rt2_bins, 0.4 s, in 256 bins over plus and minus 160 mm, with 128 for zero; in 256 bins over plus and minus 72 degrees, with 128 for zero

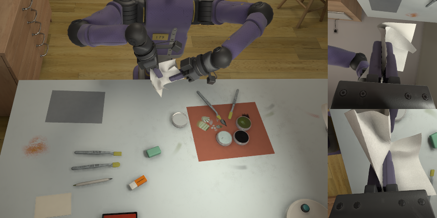R 362 -54 225, 6 44 -90, 100 0 7, 2. L 369 -6 215, -10 -76 -64, 99 -13 0, 3. Camera 983 -156 958, -54 12 -83, 8 99 9

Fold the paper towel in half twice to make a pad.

0 128 128 128 128 128 128 255 128 125 123 119 129 128 106
